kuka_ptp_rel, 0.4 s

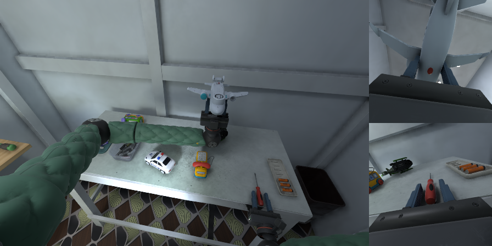R joints 58 58 -127 131 -59 -98 -62, 505 -266 14, 100 -3 1, -3 -100 0, 42. L joints 66 27 -92 106 -114 -97 99, 650 -29 397, 0 0 100, 0 100 0, 51. Torso joints 664. Base. Head 9 39. Camera 146 11 684, 76 13 -64, 16 -99 0

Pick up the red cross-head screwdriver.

R: PTP_REL {A1 -0.18, A2 0.01, A3 0.19, A4 -0.22, A5 -0.15, A6 0.23, A7 -0.29}
R: GRIP(2.5)
L: GRIP(41.3)
